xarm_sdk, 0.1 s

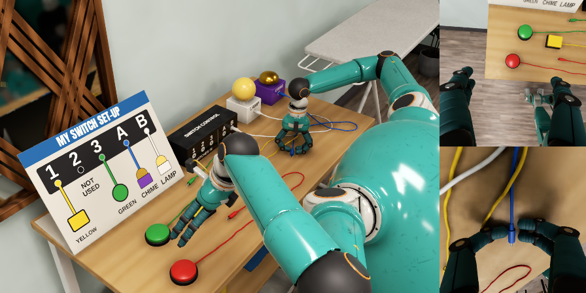R 432 -258 781, -5 9 -99, -88 -48 0, 14, tips 0 -16 129, 12 15 130, -12 15 131. L 327 351 1024, 40 1 -92, 1 -100 -1, 126, tips 0 75 145, 12 -74 147, -12 -74 147. Base. Camera -132 873 1725, 49 -63 -60, -79 -61 -1
right.set_servo_cartesian([432.5, -258.4, 780.6, -179.9, 6.0, -61.2])
right.set_gripper_position(92)
right.move_thumb(0.0, -15.8, 129.2)
right.move_index(11.5, 14.9, 130.4)
right.move_middle(-11.5, 15.1, 130.6)
left.set_servo_cartesian([326.7, 350.8, 1023.8, -179.4, -23.3, 0.1])
left.set_gripper_position(850)
left.move_thumb(0.0, 75.1, 145.4)
left.move_index(11.5, -74.1, 146.5)
left.move_middle(-11.5, -74.1, 146.5)
base.move(0.0, 0.0, 0.0)

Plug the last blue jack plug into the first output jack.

right.set_servo_cartesian([432.8, -258.1, 780.1, -179.8, 5.9, -61.2])
right.set_gripper_position(47)
right.move_thumb(0.0, -13.3, 129.2)
right.move_index(11.5, 9.9, 130.4)
right.move_middle(-11.5, 10.0, 130.6)
base.move(0.3, 0.0, 0.0)
